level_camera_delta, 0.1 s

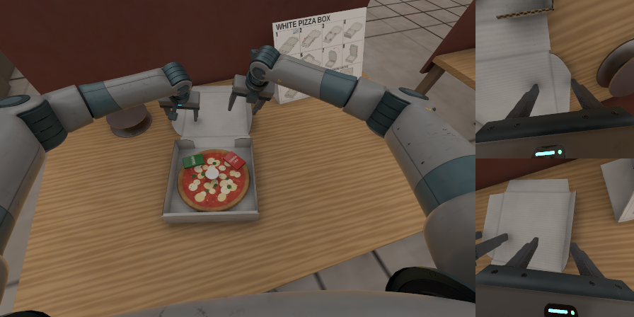R 18 566 632, -22 92 34, 97 22 2, 85. L -215 603 627, -17 91 37, -99 -15 -8, 84. Base. Head -6 54. Camera 628, 0 82 58, 100 0 0

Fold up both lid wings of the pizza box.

R481499498490495514499 L506503499499501499499
